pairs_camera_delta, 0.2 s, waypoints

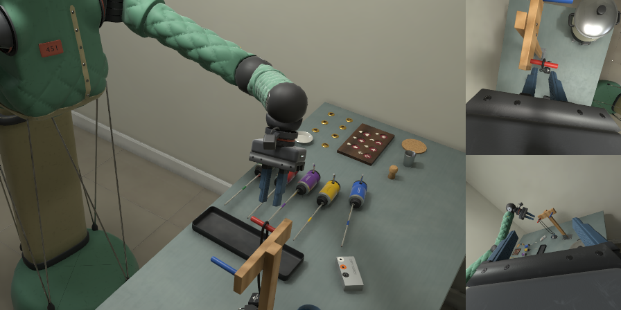R -496 54 1017, 99 15 1, -12 87 -47, 110. L 81 94 1236, -15 97 17, -83 -22 52, 24. Camera 2051, 5 -80 -59

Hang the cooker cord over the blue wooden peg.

R: position x=+0 y=+0 z=+0 rotation rx=-0.1 ry=+0.0 rz=+0.0 | L: position x=-1 y=+8 z=+2
